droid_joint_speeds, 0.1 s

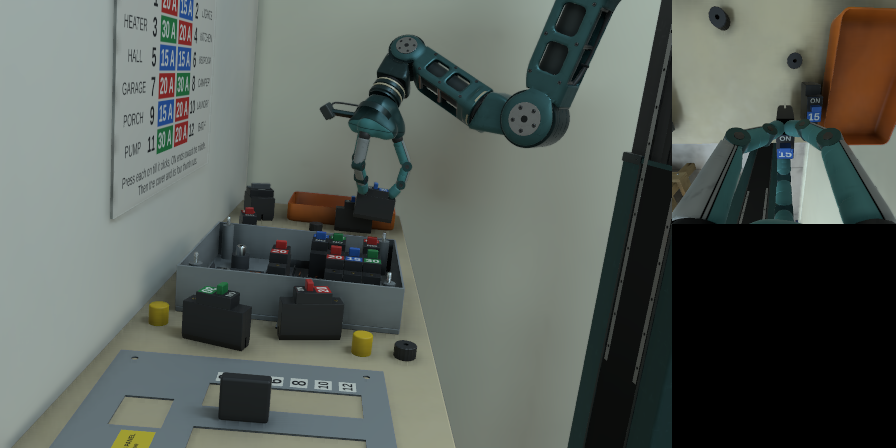R joints 45 7 108 43 -109 99, 373 -189 99, 7 -5 -100, -63 -78 -1, 27, tips 0 -9 153, 8 5 153, -41 24 153. Torso joints 800. Base. Camera 605 980 300, -15 -96 -23, -99 13 10

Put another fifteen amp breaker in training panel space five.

[0.22, -0.13, 0.66, 0.47, -0.15, -0.14, 0.92, 0.000, 0.000, 0.000, 0.000, 0.000, 0.000, 0.000, 0.000, 0.000, 0.000, 0.000, 0.000, 0.00]
